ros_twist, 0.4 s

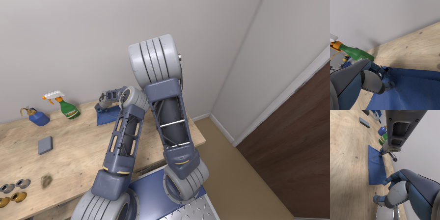R 667 -114 154, 0 0 -100, 70 72 0, 21, tips 12 16 104, 12 63 105, 5 36 62, -8 34 56. L 828 177 17, 5 7 -100, -54 -84 -8, 7, tips 13 -26 105, 13 -53 105, 5 -36 62, -8 -34 55. Camera 135 -30 681, 61 -25 -75, -38 -92 0

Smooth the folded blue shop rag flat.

right_twist: {linear: {x: 0.000, y: 0.000, z: 0.000}, angular: {x: 0.00, y: 0.00, z: 0.00}}
right_gripper: {position: 0.021}
right_thumb: {thumb_x: 0.000, thumb_y: 0.000, thumb_z: 0.000}
right_index: {index_x: 0.000, index_y: 0.000, index_z: 0.000}
right_middle: {middle_x: 0.000, middle_y: 0.000, middle_z: 0.000}
right_ring: {ring_x: 0.000, ring_y: 0.000, ring_z: 0.000}
left_twist: {linear: {x: 0.003, y: 0.005, z: -0.009}, angular: {x: -0.01, y: 0.00, z: 0.00}}
left_gripper: {position: 0.027}
left_thumb: {thumb_x: 0.002, thumb_y: 0.051, thumb_z: -0.002}
left_index: {index_x: 0.001, index_y: -0.042, index_z: 0.000}
left_middle: {middle_x: 0.000, middle_y: 0.000, middle_z: 0.000}
left_ring: {ring_x: 0.000, ring_y: 0.000, ring_z: 0.000}
